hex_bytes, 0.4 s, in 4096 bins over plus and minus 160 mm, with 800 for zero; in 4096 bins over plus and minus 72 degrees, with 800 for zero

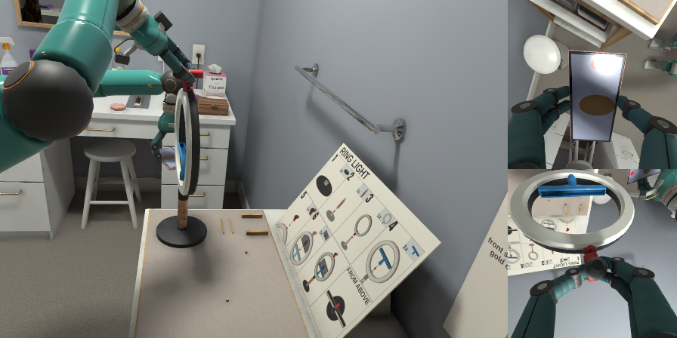R -117 190 800, 60 68 42, -40 -20 90, 9, tips 0 -12 143, 12 15 145, -12 15 145. L -194 514 1070, 1 100 -1, -83 0 -56, 64, tips 0 43 145, 12 -38 147, -12 -38 147. Base. Camera 1372, 5 44 90, 99 -12 0

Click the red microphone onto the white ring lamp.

8507E984F800800800FFF8008177E280080D81280080E81B8008008008008008009C6800800800800800800800800800800800800
